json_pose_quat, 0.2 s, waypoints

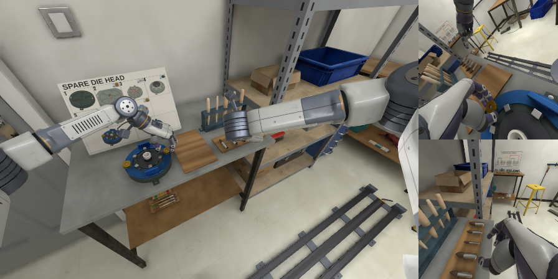R 610 -135 968, 54 17 -82, 30 -95 0, 28, tips 15 17 124, 15 77 125, 6 44 74, -10 40 66, -21 39 59. L 588 176 900, 1 0 -100, -11 99 0, 20, tips 19 -28 124, 23 -65 126, 4 -61 125, -10 -43 56, -22 -42 51. Base. Head 0 43. Camera 135 0 1379, 73 0 -68, 0 -100 0
{"right": {"position": [0.610, -0.135, 0.968], "rotation": [0.047, -0.943, -0.146, -0.296], "gripper": 0.028, "thumb": [0.015, 0.017, 0.124], "index": [0.015, 0.077, 0.125], "middle": [0.006, 0.044, 0.074], "ring": [-0.010, 0.040, 0.066], "little": [-0.021, 0.039, 0.059]}, "left": {"position": [0.588, 0.176, 0.900], "rotation": [0.006, -0.055, 0.998, -0.002], "gripper": 0.020, "thumb": [0.019, -0.028, 0.124], "index": [0.023, -0.065, 0.126], "middle": [0.004, -0.061, 0.125], "ring": [-0.010, -0.043, 0.056], "little": [-0.022, -0.042, 0.051]}, "base": [0.000, 0.000, 0.000], "head": [-0.001, 0.752]}

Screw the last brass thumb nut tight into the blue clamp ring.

{"right": {"position": [0.609, -0.135, 0.968], "rotation": [0.047, -0.943, -0.146, -0.297]}, "left": {"position": [0.584, 0.175, 0.900], "rotation": [0.001, -0.046, 0.999, 0.000], "gripper": 0.005, "thumb": [0.008, -0.057, 0.111], "index": [0.021, -0.046, 0.119], "middle": [0.005, -0.049, 0.119], "little": [-0.021, -0.041, 0.051]}, "head": [-0.003, 0.751]}
